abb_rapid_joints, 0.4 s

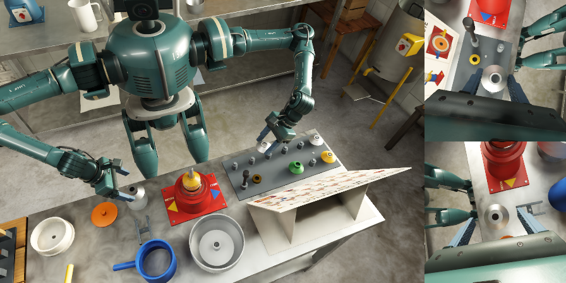R joints 109 73 -124 126 -73 51 -48, 347 -201 120, 1 49 -87, 100 0 0, 92. L joints 59 86 -70 117 -70 68 -66, 351 297 117, -1 -49 -87, -100 0 1, 54. Torso joints 414. Base. Camera 844 -93 926, -57 21 -80, 35 94 1
T_ROB_R: MoveAbsJ [108.8,72.7,-124.3,126.2,-73.0,51.2,-47.7], vmax, fine, tool0;
T_ROB_R: g_MoveTo 91.8;
T_ROB_L: MoveAbsJ [58.9,85.5,-70.1,116.9,-70.1,67.7,-65.9], vmax, fine, tool0;
T_ROB_L: g_MoveTo 54.0;
Set_torso [414.0];
Set_base [0.0,0.0,0.0];

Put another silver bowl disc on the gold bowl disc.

T_ROB_R: MoveAbsJ [109.1,72.7,-124.2,126.3,-72.8,51.5,-47.7], vmax, fine, tool0;
T_ROB_L: MoveAbsJ [72.5,73.3,-73.3,121.8,-73.3,71.4,-45.4], vmax, fine, tool0;
T_ROB_L: g_MoveTo 45.0;
Set_torso [412.3];
Set_base [-0.1,0.0,0.0];
